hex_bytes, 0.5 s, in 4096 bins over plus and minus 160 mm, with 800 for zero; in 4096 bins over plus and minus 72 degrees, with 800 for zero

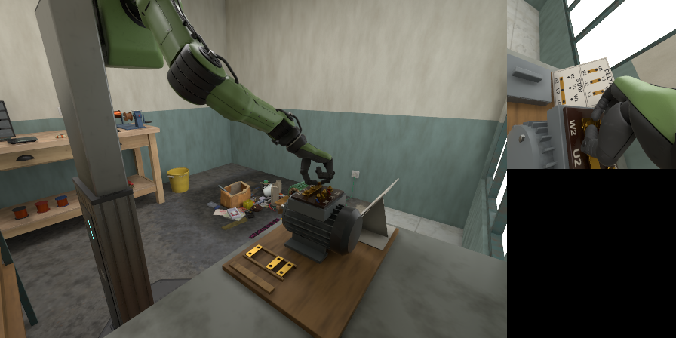R 199 279 651, 13 95 -28, 98 -8 16, 2, tips 18 34 105, 18 59 107, 7 44 71, -10 41 63. Base. Camera 469, 0 32 95, 100 1 0

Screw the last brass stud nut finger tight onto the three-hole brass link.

8157F28078328EB9EDFFF8008317F58067D57EB8018027BC8008017C9800800800
